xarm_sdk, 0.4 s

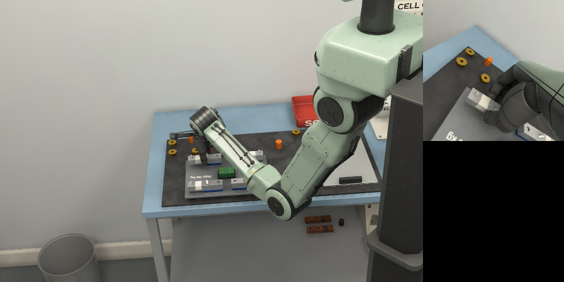R 683 -103 56, 2 -1 -100, 70 -71 2, 18, tips 19 37 148, 31 74 150, 8 75 150, -13 52 67. Base. Camera -502 911 1222, 61 -54 -58, -70 -71 -8
arm.set_servo_cartesian([683.2, -103.0, 56.3, 178.7, -0.7, 44.5])
arm.set_gripper_position(134)
arm.move_thumb(19.2, 37.2, 148.3)
arm.move_index(31.0, 74.0, 150.1)
arm.move_middle(8.1, 74.8, 149.6)
arm.move_ring(-13.4, 51.7, 67.0)
base.move(0.0, 0.0, 0.0)

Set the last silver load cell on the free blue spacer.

arm.set_servo_cartesian([683.3, -103.0, 56.2, 178.7, -0.7, 44.5])
arm.set_gripper_position(208)
arm.move_thumb(19.0, 30.8, 148.6)
arm.move_index(31.2, 80.7, 150.3)
arm.move_middle(8.2, 81.5, 149.9)
arm.move_ring(-13.3, 51.7, 68.0)
